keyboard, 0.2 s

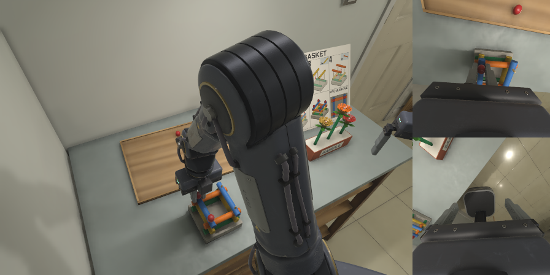R 524 508 439, 0 100 0, 96 0 -28, 110. L 1 641 388, 0 100 0, 89 0 46, 17. Base. Camera 1557, 3 72 69, 100 -4 0

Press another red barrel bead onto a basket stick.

L> f3 z14
